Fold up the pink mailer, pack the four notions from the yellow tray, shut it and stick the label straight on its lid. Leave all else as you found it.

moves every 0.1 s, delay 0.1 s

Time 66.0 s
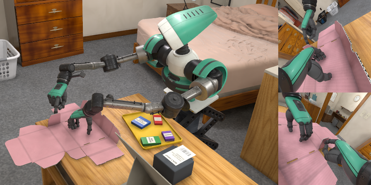C529 R421716570509597475464480409000t532579595i529611621m505540564r490537558l478537554e470694671 L450721544498600499579500439061t515491624i521416625m503416625r488415622l472413609e548681542

R502498488509494506500
R489483499506487505500 Lm501501500
R481472506505483504500 Lt506486500m501500500
R481471508504482504500 Lm500499500
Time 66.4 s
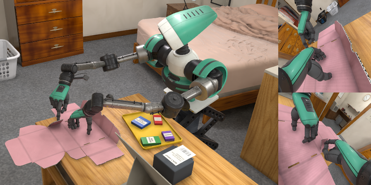C529 R422713566501599487473488404000t532579595i529610622m505540564r490537558l478537554e470688664 L450721544499600498579500439059t515490625i521416625m504416625r488415622l472413609e548681543

R487480504503487502500 Lm500499500
R493493501
R497502499501499500500t500499500
Lt506487499
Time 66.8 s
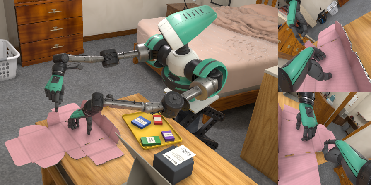C529 R418704568500600492491492401000t532579595i529610622m505540564r490537558l478537554e470679657 L450721544499600498579500439059t515490625i521416625m504416625r488415622l472413609e548681543

hold
hold
Li499500500
Rt500500501i499500500
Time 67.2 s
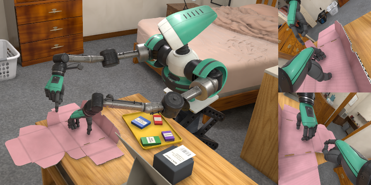C529 R418704568499600492491492401000t532578595i529610622m505540564r490537558l478537554e470679657 L450721544499600498579500439060t515490624i521416625m504416625r488415622l472413609e548681543

Rt500489512i496499500m500501501
Rt496468526i492498502m500502504r500500501l500500501
Rt490431529i491496502m501501505r500501503
Rt487427517i493496502m501502508r500502506l501501504 Lt506487500
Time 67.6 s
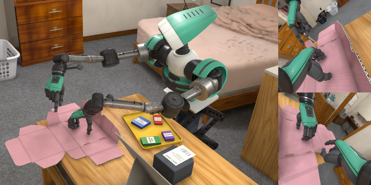C529 R418704568499600492491492401003t531558614i523610623m505541566r490537559l478537555e470679657 L450721544499600498579500439060t515490624i521416625m504416625r488415622l472413609e548681542

Rt487448504i493497501
Rt491472496i496501499m500502505
Rt496488497 Lm500500501
Rr500501501l500501501
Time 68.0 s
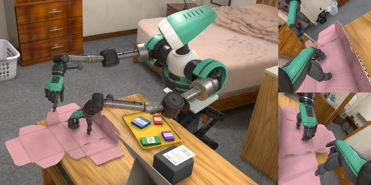C529 R418705568499600492491492401067t516492624i515605624m506543574r490539564l479538558e470679657 L450721544499600498579500439060t515490624i521416625m504416625r488415622l472413609e548681542

R497502498500499501500t500504501i500492502r500501502l500501501
R497501495500495506500t500511501i500486502
R497500492500490511500t500511501i500483501
R498499489500487514500t500511500i500488500
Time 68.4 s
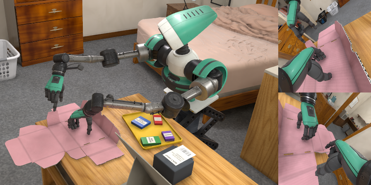C529 R417704568494599491496491400057t516497625i515594626m506543574r490540566l479539559e470679657 L450721544498600499579500439060t515491624i521416625m504416625r488415622l472413609e548681542

R498499489500486515500t500510500i500489500 Lm500499500
R497500490500486515500t500511500i500495500
R497500490500486515500t500510500i500495500
R497500490499486514500t500501500i500496500
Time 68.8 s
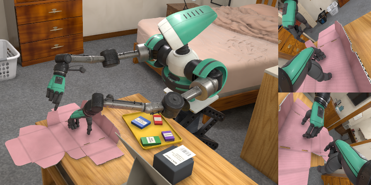C529 R417703564475596489517493402038t516510625i515582625m506543574r490540566l479539559e470679656 L450721544498600499579500439060t515491624i521416625m504416625r488415622l472413609e548681542

R497499489499486514500t500508499i501487499m500500498r500500498l500500498
R497500490500487515500t500502500i500499500m500501500r499500500l501500500 Lt505487500
R497501490500488515500t500506499i500496499m500500499r500500499 Lm499499500
R496507493498491512500t499499500i499506500m500500501r500500501l500500501
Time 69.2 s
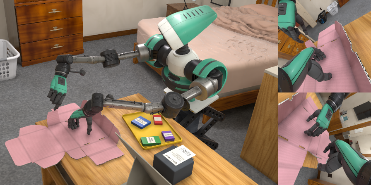C529 R416701560458589482537499407029t515516624i516575625m506544574r490540565l479539559e471679654 L450721544499600498579500439060t515491624i521416625m504416625r488415622l472413609e548681542

R496513495497495509500
R495516496496497508500
R495516496496498508500t500503500i500497500e497512512 Li501500500
R495515496497499505500t501507500i501494500m500500499 Lm500499501
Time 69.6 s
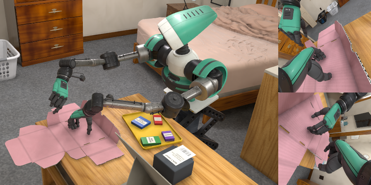C529 R415704558447581475544500410031t515515624i515579625m506543574r490540566l479539559e471684657 L450721544499600498579500439060t515491624i520416625m503416625r488415622l472413609e548681542

R496513496t500503500i500499500m500501500
R496512495i500499500m500500501 Lm501499501
R497512496t500506499i500493499m500500499r500500499l500500499
R496513496t500502500i500498500m500499500r499500500l501500500
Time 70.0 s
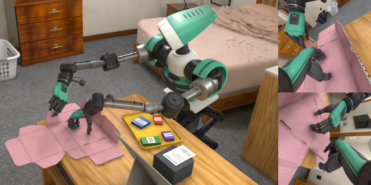C529 R414708557445579473544500410025t515519624i515575625m506544575r490540566l478539559e470686659 L450721544498600499579500439060t515491624i521416625m504416625r488415622l472413609e548681542

R496512496t500504500i500497500r500500501
R496512496t500503501i500498501m500500501r500500501l500500501
R497511496t500504500 Lm500499500
R498508497t500504500i500496500
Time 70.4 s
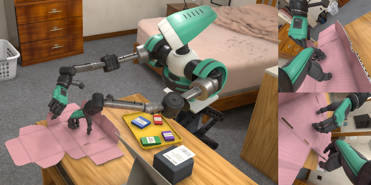C529 R413712556445579473544500410018t515524625i515571625m506543574r490540566l479539560e471687658 L450721544498600499579501439060t515491624i521416625m504416626r488415622l472413609e548681542

R498505497t500505500i500495500
R498503497i500495500
R499503497t500504500i500495500
R499503497t500505500i500494500
